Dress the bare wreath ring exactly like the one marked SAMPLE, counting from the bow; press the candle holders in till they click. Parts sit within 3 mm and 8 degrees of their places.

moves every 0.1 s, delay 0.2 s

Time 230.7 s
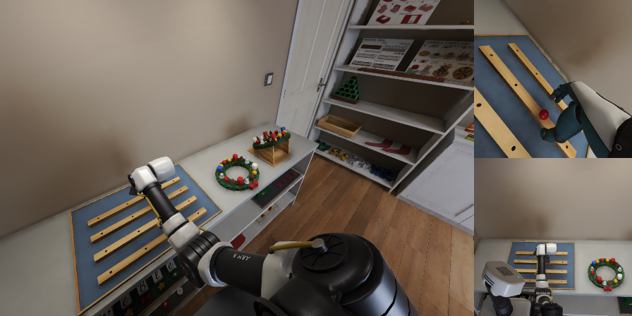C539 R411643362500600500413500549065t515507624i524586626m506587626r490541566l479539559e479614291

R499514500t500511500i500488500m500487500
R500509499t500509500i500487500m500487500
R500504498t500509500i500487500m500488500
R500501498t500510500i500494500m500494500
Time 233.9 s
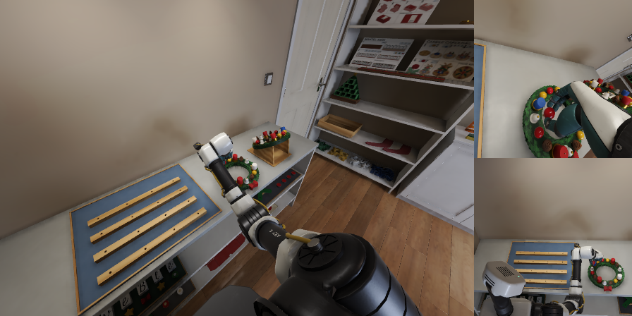C539 R484634406500600500502500600019t515528624i523562625m506562625r490543556l478542551e517618316

R547498526501520500500
R547498526500519500500
R546499526500519500500
R544502525500519499500t500515496m500493498
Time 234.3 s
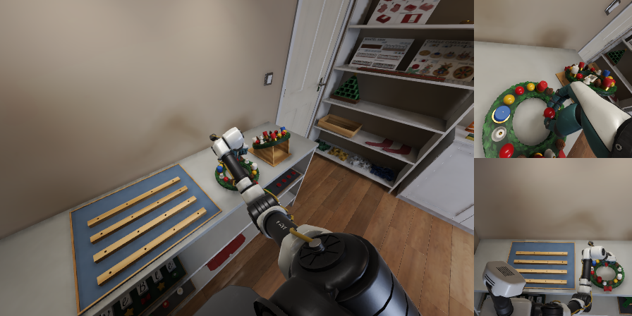C539 R502634418499600500529500596019t515528624i523562625m506562625r490543556l478542551e524612323

R536509520501516499500
R524517512501510499500
R511522504501505499500
R503518500
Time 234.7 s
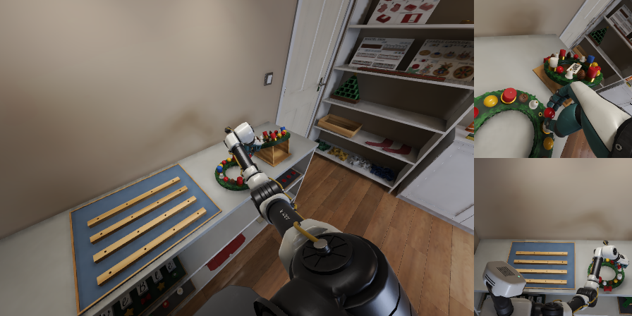C539 R519636428499600500552501585019t514528624i523562625m507562625r490543556l478542551e526604330

R500512498
R500506498
R500502499
hold
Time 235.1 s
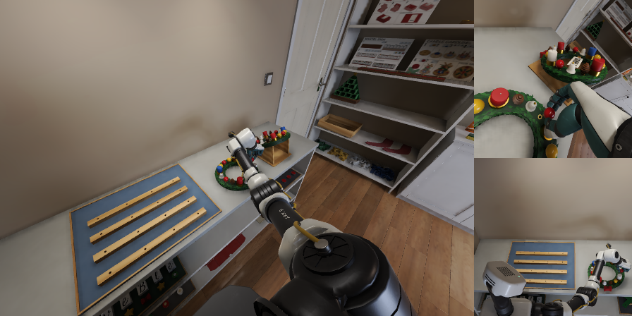C539 R522644430500600500556500583019t514528624i523562625m507562626r490543556l478542551e525604330

hold
hold
hold
hold
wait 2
